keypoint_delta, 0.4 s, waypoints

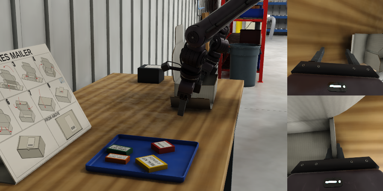R 244 377 1765, -41 91 10, 24 0 97, 10. L 142 364 1359, -10 92 38, 29 -34 90, 70. Base. Camera 400, 0 23 97, 100 0 0

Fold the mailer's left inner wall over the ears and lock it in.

R502506499497498505495498497 L505489527503493510501501503 B500500500
